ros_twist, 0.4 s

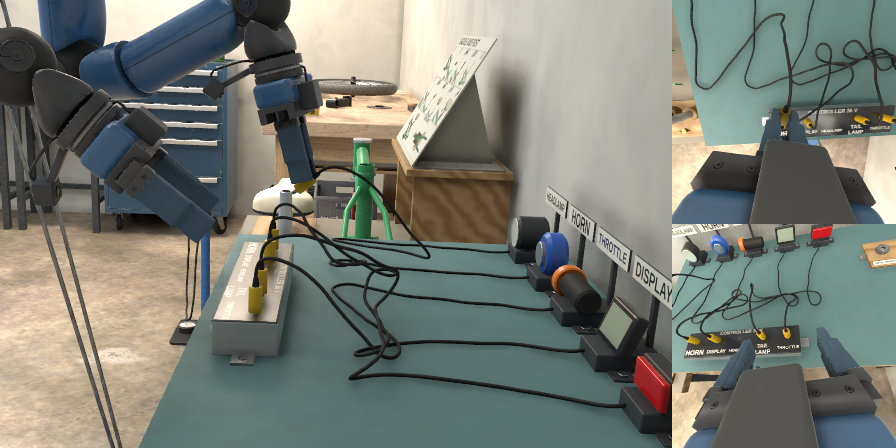R 328 -168 1007, 78 7 -63, 9 -100 0, 89. L 423 75 1008, 27 -6 -96, -23 -97 0, 13. Base. Camera 456 -947 1201, 1 97 -25, 100 0 4

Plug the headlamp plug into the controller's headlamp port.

right_twist: {linear: {x: -0.001, y: -0.001, z: -0.001}, angular: {x: 0.00, y: 0.00, z: 0.00}}
right_gripper: {position: 0.094}
left_twist: {linear: {x: -0.053, y: -0.111, z: 0.007}, angular: {x: -0.17, y: -0.53, z: -0.35}}
left_gripper: {position: 0.000}
cmd_vel: {linear: {x: 0.000, y: 0.000}, angular: {z: 0.000}}
